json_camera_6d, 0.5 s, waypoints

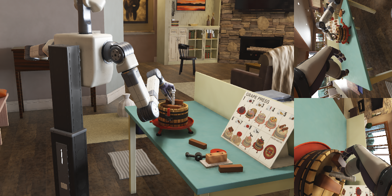R 158 12 2011, 49 87 6, 31 -24 92, 22, tips 15 28 124, 24 65 125, 7 65 125, -10 43 56, -22 41 51. L -317 -131 2226, 47 65 60, -68 -17 71, 32, tips 15 -23 125, 23 -70 125, 7 -71 126, -10 -40 66, -22 -39 60. Base. Camera 714, 0 -97 -25
{"right": {"position": [0.158, 0.012, 2.011], "rotation": [-0.815, 0.429, 0.390, 0.312, -0.243, 0.918], "gripper": 0.022, "thumb": [0.015, 0.028, 0.124], "index": [0.024, 0.065, 0.125], "middle": [0.007, 0.065, 0.125], "ring": [-0.010, 0.043, 0.056], "little": [-0.022, 0.041, 0.051]}, "left": {"position": [-0.317, -0.131, 2.226], "rotation": [-0.562, 0.744, -0.362, -0.680, -0.168, 0.713], "gripper": 0.032, "thumb": [0.015, -0.023, 0.125], "index": [0.023, -0.070, 0.125], "middle": [0.007, -0.071, 0.126], "ring": [-0.010, -0.040, 0.066], "little": [-0.022, -0.039, 0.060]}, "base": [0.000, 0.000, 0.000]}

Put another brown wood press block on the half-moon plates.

{"right": {"position": [0.158, 0.032, 2.012], "rotation": [-0.806, 0.443, 0.394, 0.307, -0.256, 0.917], "gripper": 0.007, "thumb": [0.017, 0.050, 0.117], "index": [0.023, 0.055, 0.122], "middle": [0.006, 0.054, 0.121], "ring": [-0.010, 0.043, 0.056], "little": [-0.021, 0.041, 0.052]}, "left": {"position": [-0.317, -0.131, 2.226], "rotation": [-0.562, 0.744, -0.361, -0.681, -0.168, 0.713], "gripper": 0.032, "thumb": [0.014, -0.023, 0.125], "index": [0.024, -0.070, 0.125], "middle": [0.007, -0.070, 0.126], "ring": [-0.010, -0.040, 0.066], "little": [-0.021, -0.039, 0.060]}, "base": [0.000, 0.000, 0.000]}
